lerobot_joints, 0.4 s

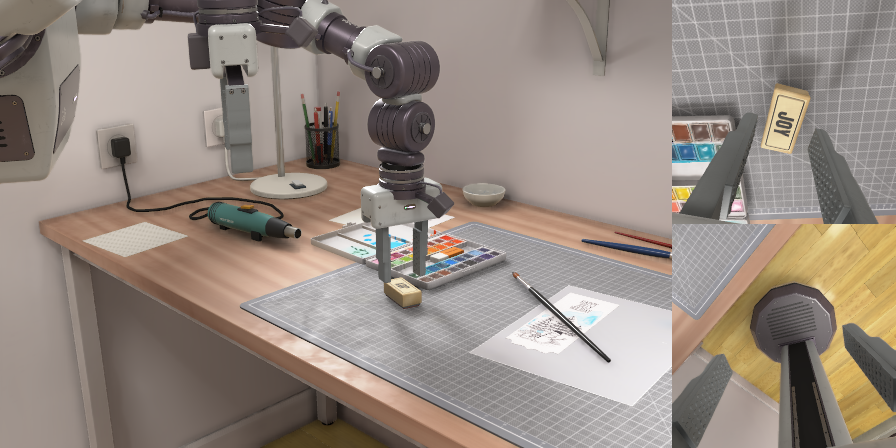R joints 123 9 -93 136 -67 24 -139, 309 -17 295, 0 0 -100, 0 -100 0, 104. L joints 84 24 -107 80 -70 -2 69, 545 171 43, 0 0 -100, -97 -23 0, 46. Torso joints 717. Camera 258 -948 511, 16 93 -32, 98 -18 -3
{"right_j1.pos": 123.4, "right_j2.pos": 8.8, "right_j3.pos": -92.9, "right_j4.pos": 136.0, "right_j5.pos": -66.7, "right_j6.pos": 23.9, "right_j7.pos": -138.7, "right_grip.pos": 100, "left_j1.pos": 84.1, "left_j2.pos": 24.4, "left_j3.pos": -106.7, "left_j4.pos": 79.6, "left_j5.pos": -70.2, "left_j6.pos": -1.9, "left_j7.pos": 69.2, "left_grip.pos": 44, "t1.pos": 716.6}

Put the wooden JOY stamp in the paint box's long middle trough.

{"right_j1.pos": 123.3, "right_j2.pos": 8.8, "right_j3.pos": -92.9, "right_j4.pos": 136.0, "right_j5.pos": -66.8, "right_j6.pos": 23.9, "right_j7.pos": -138.7, "right_grip.pos": 100, "left_j1.pos": 83.2, "left_j2.pos": 24.0, "left_j3.pos": -107.0, "left_j4.pos": 78.6, "left_j5.pos": -69.4, "left_j6.pos": -2.3, "left_j7.pos": 68.7, "left_grip.pos": 44, "t1.pos": 716.5}
